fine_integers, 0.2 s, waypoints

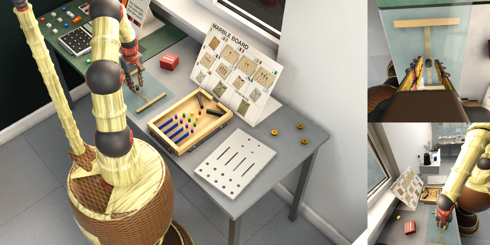R 415 393 46, 0 0 -100, 100 -7 0, 35. Camera -386 -840 1499, 42 48 -77, 71 -70 -5
41479,39280,4566,-22992,-21390,-24,3470

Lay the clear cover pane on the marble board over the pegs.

41467,39262,4610,-22992,-21388,-51,0
